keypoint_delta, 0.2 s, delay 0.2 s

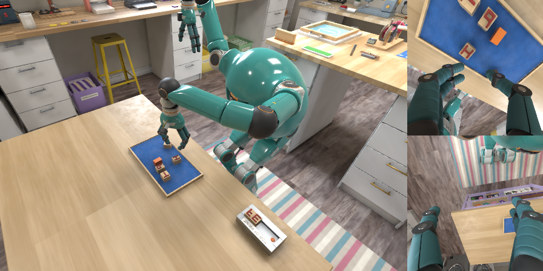R -60 384 1072, 0 100 0, 53 0 -85, 126, tips 0 -75 146, 12 74 147, -12 74 147. L -95 608 647, 1 100 1, -94 1 34, 39, tips 0 29 146, 12 -27 147, -12 -27 146. Base. Camera 686, 2 66 75, 100 -3 0

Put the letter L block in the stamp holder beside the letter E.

R500500500500500500500500500 L465515540495499507499500493t500500500i500500500m500500500 B500500500
